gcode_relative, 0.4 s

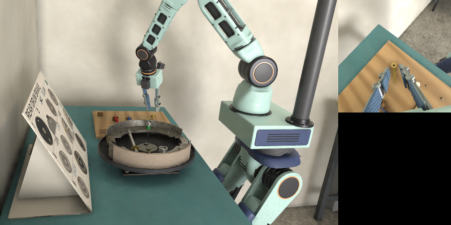R 307 -354 62, -23 -33 -92, -82 57 0, 31. Base. Camera 631 1041 514, -26 -91 -32, -96 25 9

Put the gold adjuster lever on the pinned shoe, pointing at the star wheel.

G91 G1 X-2.8 Y-8.0 Z-9.4 A-0.7 B0.9 C-0.5 S30.9
